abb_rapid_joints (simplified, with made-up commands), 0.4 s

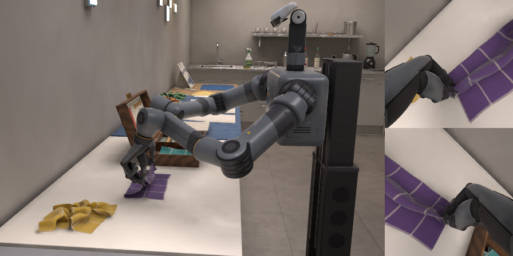R joints 52 45 -56 105 50 -85 65, 578 -92 915, -30 2 -95, 95 -1 -30, 0, tips 16 40 123, 24 49 125, 6 48 124, -14 43 56. L joints 42 43 -43 104 48 -87 47, 583 135 915, -31 2 -95, -94 11 31, 0, tips 17 -38 124, 24 -52 125, 6 -48 123, -14 -43 56. Torso joints 663. Base. Camera 372 1586 1415, 2 -98 -21, -100 -3 1
T_ROB_R: MoveAbsJ [51.6,45.1,-56.2,104.9,50.4,-84.8,64.6], v10, fine, tool0;
T_ROB_R: g_MoveTo 0.0;
T_ROB_R: Set_thumb [15.8,39.7,123.5];
T_ROB_R: Set_index [23.7,49.5,124.6];
T_ROB_R: Set_middle [5.6,48.4,123.9];
T_ROB_R: Set_ring [-13.6,42.7,56.0];
T_ROB_L: MoveAbsJ [42.3,43.2,-43.3,103.7,47.9,-87.5,46.9], v10, fine, tool0;
T_ROB_L: g_MoveTo 0.0;
T_ROB_L: Set_thumb [16.7,-38.3,124.0];
T_ROB_L: Set_index [23.9,-52.0,125.3];
T_ROB_L: Set_middle [5.6,-48.1,122.9];
T_ROB_L: Set_ring [-13.6,-43.3,56.1];
Set_torso [663.0];
Set_base [0.0,0.0,0.0];

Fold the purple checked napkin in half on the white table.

T_ROB_R: MoveAbsJ [53.3,43.1,-55.0,100.7,57.6,-88.8,61.8], v50, fine, tool0;
T_ROB_R: Set_thumb [20.4,66.5,111.4];
T_ROB_R: Set_index [22.8,33.6,118.0];
T_ROB_R: Set_middle [5.6,38.0,117.5];
T_ROB_R: Set_ring [-13.4,42.5,56.3];
T_ROB_L: MoveAbsJ [45.1,41.3,-43.3,99.3,53.6,-92.8,45.2], v50, fine, tool0;
T_ROB_L: Set_thumb [20.5,-65.7,111.5];
T_ROB_L: Set_index [22.8,-36.9,118.9];
T_ROB_L: Set_middle [5.6,-39.3,117.6];
T_ROB_L: Set_ring [-13.4,-42.7,56.5];
